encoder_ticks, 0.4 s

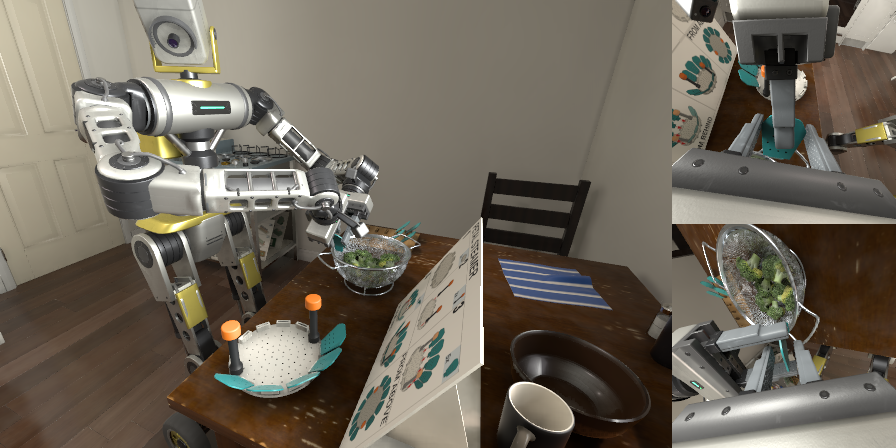R joints 68 24 -80 76 109 -67 37, 454 18 184, -24 63 -74, -1 -76 -65, 28. L joints 37 26 -41 92 83 -73 -54, 454 20 182, -1 -76 -65, -100 2 0, 57. Torso joints 464. Base. Camera 796 -573 484, -46 81 -37, 87 49 1
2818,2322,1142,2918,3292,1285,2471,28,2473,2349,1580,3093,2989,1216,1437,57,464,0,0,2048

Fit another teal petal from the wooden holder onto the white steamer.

2818,2324,1142,2920,3292,1286,2471,0,2473,2350,1580,3093,2989,1216,1437,52,464,0,0,2048
